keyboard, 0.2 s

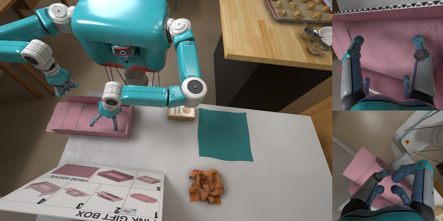R -426 635 435, 1 100 0, 100 -1 -8, 6, tips 0 0 123, 19 0 91, 0 19 91, -19 0 91. L -242 687 322, -36 93 1, 70 26 66, 126, tips 0 72 123, 70 0 124, 0 -76 121, -70 0 124. Base. Camera 1488, 4 88 47, 100 -5 0

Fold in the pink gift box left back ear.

R> d1 f1 q1 L> f2 thumb 0 4 -1 index 8 0 -2 middle 0 1 1 ring -8 0 -2
